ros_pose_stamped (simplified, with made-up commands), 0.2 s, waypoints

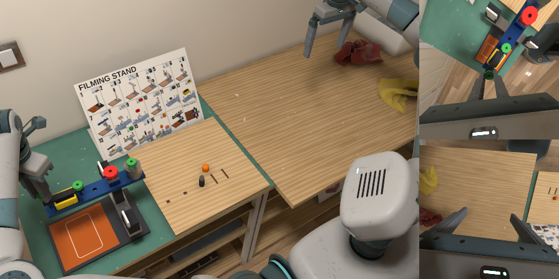R 683 -398 348, 0 0 -100, 0 100 0, 128. L 556 572 280, 0 -1 -100, -70 -71 0, 24. Camera -92 431 1123, 57 -30 -76, -44 -90 2
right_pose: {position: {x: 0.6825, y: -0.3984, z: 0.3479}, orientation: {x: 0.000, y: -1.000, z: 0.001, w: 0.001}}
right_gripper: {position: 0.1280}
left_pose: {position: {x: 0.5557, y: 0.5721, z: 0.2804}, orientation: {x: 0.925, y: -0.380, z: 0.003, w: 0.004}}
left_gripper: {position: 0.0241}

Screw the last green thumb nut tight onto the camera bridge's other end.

right_pose: {position: {x: 0.6823, y: -0.3982, z: 0.3481}, orientation: {x: 0.001, y: -1.000, z: 0.001, w: 0.001}}
left_pose: {position: {x: 0.5559, y: 0.5702, z: 0.2806}, orientation: {x: 0.925, y: -0.381, z: 0.004, w: 0.004}}
left_gripper: {position: 0.0000}
